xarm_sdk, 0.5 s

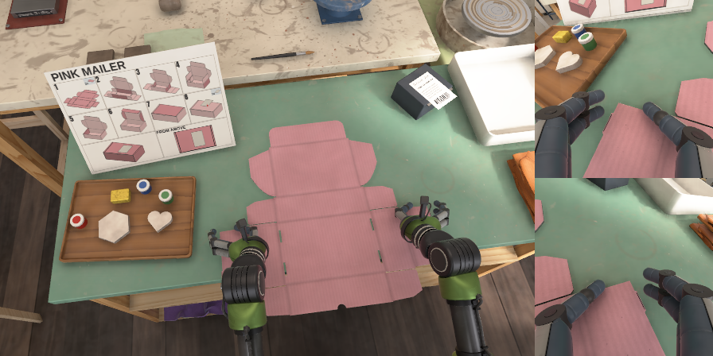R 636 -257 885, 64 -46 -61, -34 -89 32, 49, tips 0 -33 145, 12 33 147, -12 33 147. L 635 258 885, 64 47 -61, 34 -88 -32, 49, tips 0 33 145, 12 -33 147, -12 -33 147. Base. Camera 318 165 1828, 44 -3 -90, -12 -99 -3
right.set_servo_cartesian([635.6, -257.2, 885.5, 152.4, -46.5, -0.1])
right.set_gripper_position(328)
right.move_thumb(0.0, -33.0, 145.5)
right.move_index(11.5, 32.7, 146.5)
right.move_middle(-11.5, 32.7, 146.5)
left.set_servo_cartesian([634.9, 258.4, 885.4, -152.3, -46.5, 0.3])
left.set_gripper_position(327)
left.move_thumb(0.0, 33.1, 145.2)
left.move_index(11.5, -32.6, 146.7)
left.move_middle(-11.5, -32.6, 146.7)
base.move(0.0, 0.0, 0.0)

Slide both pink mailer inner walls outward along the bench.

right.set_servo_cartesian([622.2, -257.2, 882.6, 152.0, -45.9, 0.1])
right.set_gripper_position(345)
right.move_thumb(0.0, -35.5, 145.7)
right.move_index(11.5, 32.9, 146.5)
right.move_middle(-11.5, 32.9, 146.5)
left.set_servo_cartesian([620.5, 259.4, 882.6, -152.0, -45.9, 0.1])
left.set_gripper_position(350)
left.move_thumb(0.0, 36.2, 146.2)
left.move_index(11.5, -32.9, 146.8)
left.move_middle(-11.5, -32.9, 146.8)
